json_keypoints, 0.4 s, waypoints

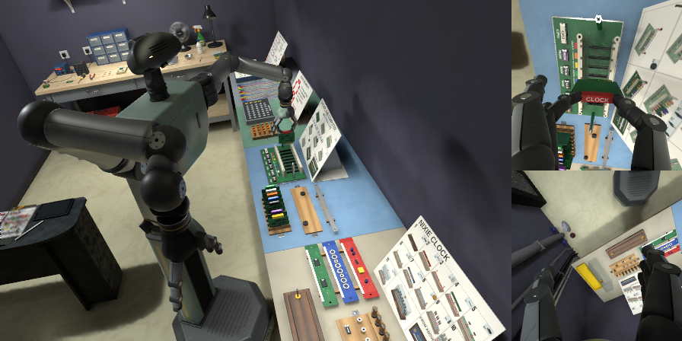R 429 -522 586, 0 0 -100, 0 100 0, 126, tips 0 -75 145, 23 74 147, 0 74 147, -23 74 147. L 247 697 196, -6 -2 -100, 89 46 -6, 44, tips 0 33 145, 23 -79 145, 0 -29 146, -23 -78 145. Base. Camera 789 -895 1188, -35 73 -59, 93 34 -13
{"right": {"points": [429.0, -522.2, 705.8, 428.8, -595.2, 585.7, 428.9, -449.1, 585.8], "thumb": [0.0, -75.3, 145.1], "index": [23.0, 73.6, 146.7], "middle": [0.0, 73.6, 146.7], "ring": [-23.0, 73.6, 146.7]}, "left": {"points": [253.9, 699.0, 316.1, 275.3, 711.7, 194.4, 218.7, 682.3, 198.2], "thumb": [0.0, 33.1, 144.7], "index": [23.0, -79.2, 144.9], "middle": [0.0, -28.5, 146.1], "ring": [-23.0, -77.6, 144.8]}, "base": [0.0, 0.0, 0.000]}

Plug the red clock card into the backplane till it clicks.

{"right": {"points": [428.6, -522.8, 705.4, 428.5, -595.7, 585.3, 428.5, -449.6, 585.5]}, "left": {"points": [215.4, 760.6, 275.9, 228.9, 769.3, 154.5, 185.8, 746.9, 157.9], "thumb": [0.0, 16.1, 140.7], "index": [23.0, -79.7, 144.6], "middle": [0.0, -4.5, 138.1], "ring": [-23.0, -78.1, 144.7]}, "base": [-0.1, 0.1, 0.000]}
